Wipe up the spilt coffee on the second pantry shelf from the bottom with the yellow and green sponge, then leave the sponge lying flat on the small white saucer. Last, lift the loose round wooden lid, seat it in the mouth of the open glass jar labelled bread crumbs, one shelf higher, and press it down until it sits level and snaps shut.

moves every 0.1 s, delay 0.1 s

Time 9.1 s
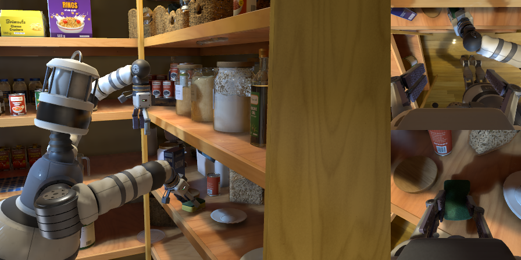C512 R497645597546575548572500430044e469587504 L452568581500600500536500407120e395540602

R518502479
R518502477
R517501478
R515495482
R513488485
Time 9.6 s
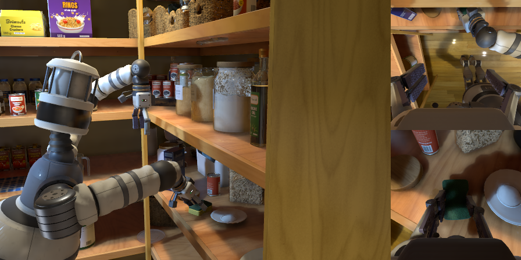C512 R505644588546574548572500431043e477583495 L452568581500600500536500407120e395540602

R514481488
R516478489
R520484486
R523492484e510499484
R518498488
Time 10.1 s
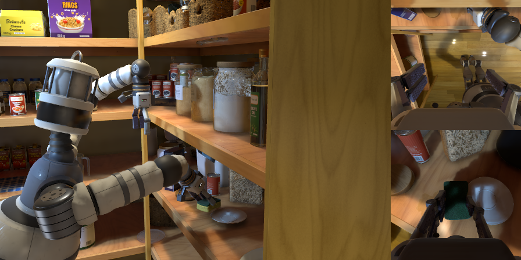C512 R514636581546575548572500430043e482579487 L452568581500600500536500407120e395540602

R509500494
hold
R501500500
hold
R500500500
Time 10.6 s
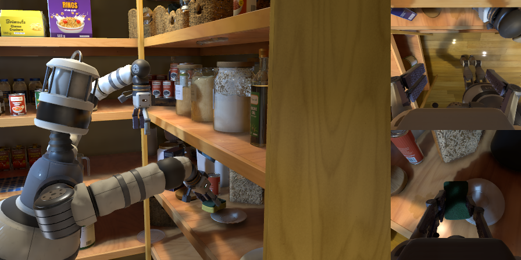C512 R516636579546575548572500430043e482579486 L452568581500600500536500407120e395540602

hold
R504500497500501499500
R512501492
R520501486500502500500
R527502481500503501500
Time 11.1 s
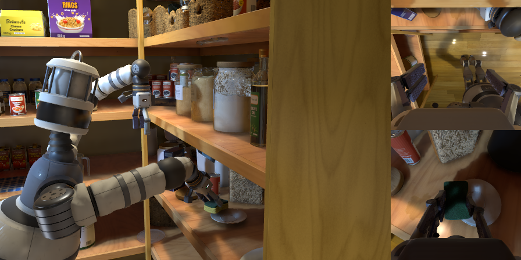C512 R520637576548574547571499429043e484579484 L452568581500600500536500407120e395540602

R528503481500503500500
R523506484500503500500
R515510489
R507513495e503510497
R503511498500500500539e502509499
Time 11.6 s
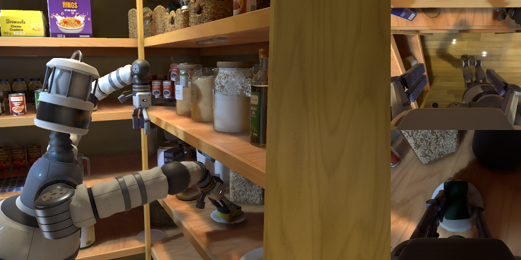C512 R530640569549575545568500427043e486582479 L452568581500600500536500407120e395540602

R501506500e501505500
hold
hold
hold
hold
